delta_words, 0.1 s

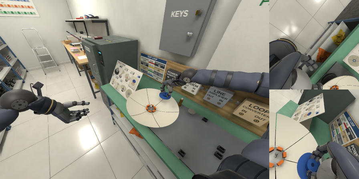R 220 413 491, 0 100 0, -39 0 92, 28, tips 15 24 124, 24 67 125, 6 67 125, -10 42 57, -22 41 51. L -251 357 312, 81 31 51, 34 -94 4, 41, tips 15 -19 125, 23 -75 126, 7 -75 125, -10 -40 66, -21 -39 60. Base. Camera 1469, 0 61 79, 100 0 0

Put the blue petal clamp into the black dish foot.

R left 49 down 10 near 22 tipaway 0 close 15t501519495i498489497m500492497r500500500l501500500 L left 1 tipaway 0 close 1t500500500r500500500l501500499 B500500500
